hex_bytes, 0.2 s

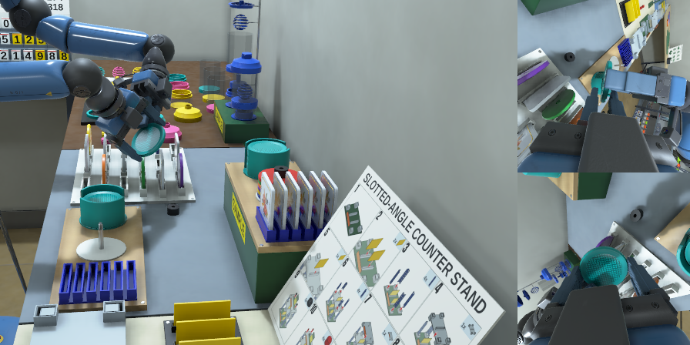R -220 476 1384, 46 71 54, -47 71 -53, 83. L -228 462 1425, -2 61 -79, -47 -71 -53, 22. Base. Camera 630, 2 37 93, 100 -5 0

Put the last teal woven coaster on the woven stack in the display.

8398937DD76482B87337979C76569A8597B58C9C46800800800
